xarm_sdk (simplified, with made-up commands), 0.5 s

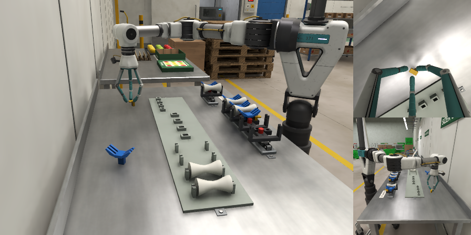R 274 -702 35, 0 0 -100, -89 45 0, 27, tips 0 -20 199, 17 10 199, -17 10 199. Base. Camera 1272 65 438, -82 -43 -37, -47 88 2
arm.set_servo_cartesian([274.0, -702.1, 35.5, 179.9, 0.0, -116.9])
arm.set_gripper_position(130)
arm.move_thumb(0.0, -19.8, 199.3)
arm.move_index(17.4, 10.0, 199.3)
arm.move_middle(-16.6, 10.1, 199.0)
base.move(0.0, 0.0, 0.0)

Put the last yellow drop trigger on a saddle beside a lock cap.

arm.set_servo_cartesian([273.2, -702.6, 28.6, 179.9, 0.0, -116.9])
arm.move_thumb(0.0, -19.5, 199.6)
arm.move_index(17.7, 10.1, 199.4)
arm.move_middle(-16.8, 10.4, 199.1)
base.move(0.1, 0.0, 0.0)
